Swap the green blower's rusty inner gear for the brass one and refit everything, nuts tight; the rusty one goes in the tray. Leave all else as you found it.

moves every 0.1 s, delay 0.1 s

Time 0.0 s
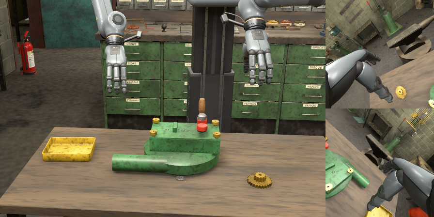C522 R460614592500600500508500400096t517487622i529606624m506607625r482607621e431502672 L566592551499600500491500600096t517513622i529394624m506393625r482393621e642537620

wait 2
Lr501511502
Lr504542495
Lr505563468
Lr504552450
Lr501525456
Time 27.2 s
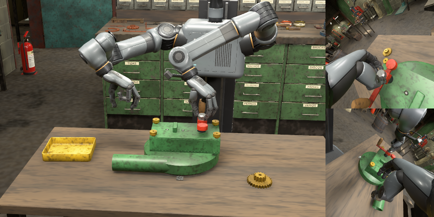C522 R462636599501600500600499493050t517513623i527580625m506580624r487540567e439611681 L533641591501600500412501548022t518472623i525433624m506434624r486457556e589562636

hold
hold
L501499501500504500500t505460481i498521493m500519491
L502499501500508500500t502481494i499510497m500509496
L502499501500514501500t500501500i500499500m500500501
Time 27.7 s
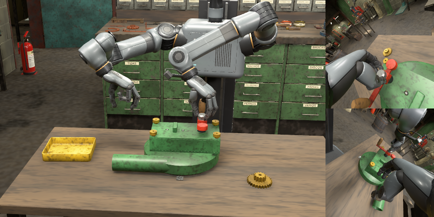C522 R462636599501600500600499493050t517513623i527580625m506580624r487540567e439611681 L533641591501600500414501551022t518472623i525433624m506434624r486457556e590562636

L502499500500522501500m500499500
L501499500500535500500t499501500i500499500m500498500
L501499500500547500500t499501500i500498500m500497500e538488502
L501499501500552500500t499502500i500496500m500496500
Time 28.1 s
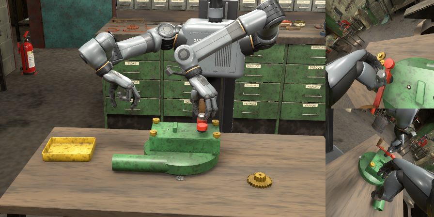C522 R462636599501600500600499493050t517513623i527580625m506580624r487540567e439611681 L533641591500600500441500581027t519475624i526431625m506432625r486457556e602558636

L501500501500554500500t499507499i501493500m500494500r500502504
L501500501500554501500t499506500i500495500m500496500r500503506e550503503
L501500501500554501500t499503500i500498500r500502508
L500499501500554501500i500502500e539506506
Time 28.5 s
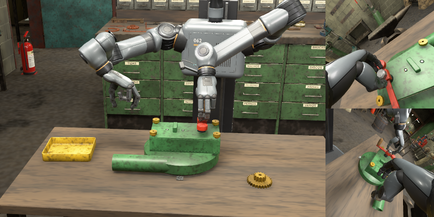C522 R462636599501600500600499493050t517513623i527580625m506580624r487540567e439611681 L533641591500600500516500599039t517481623i526425625m506427625r487460561e622559638

L500499500500552501500t500498500r500500504
L501499499500544501500t500499500e513496507
L501499499500536500500
L500498499499532500500r500500501
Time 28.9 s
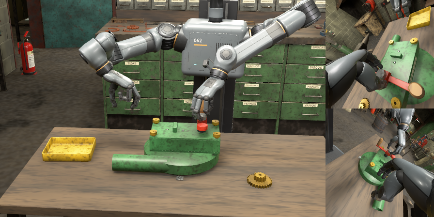C522 R462636599500600500600500493050t517513623i527580625m506580624r487540567e439611681 L534642591501600501576499564037t517480624i526427625m506427625r487460566e629558640

L499499499499532501500e512526490
L500500499500533501500e516545484
L502501499500534500500e510550483
L501500500500539500500e500553483
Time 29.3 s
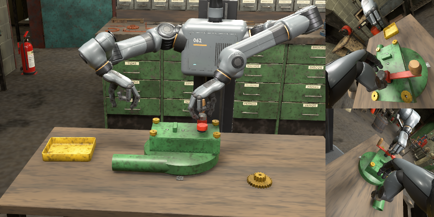C522 R462636599500600500600500493050t517513623i527580625m506580624r487540567e439611681 L534641591500600500598500521037t517480624i526427625m506427625r487460567e634574635

L500499500500546500500
L500500499500551500500
L499499499500553500500
L499500500500554499500
